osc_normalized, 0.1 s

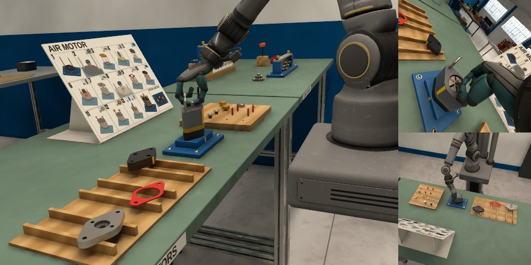R 464 -39 95, 2 10 -99, 84 54 7, 0, tips 14 31 91, 16 45 92, 6 37 58. Base. Camera 50 783 306, 41 -86 -29, -91 -42 -5

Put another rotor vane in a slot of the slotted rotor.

[-0.004, 0.001, 0.052, 0.000, 0.000, 0.000, 0.98, 0.000, -0.008, -0.004, 0.000, 0.007, -0.006, 0.000, 0.000, 0.000, 0.000, 0.000, 0.000]
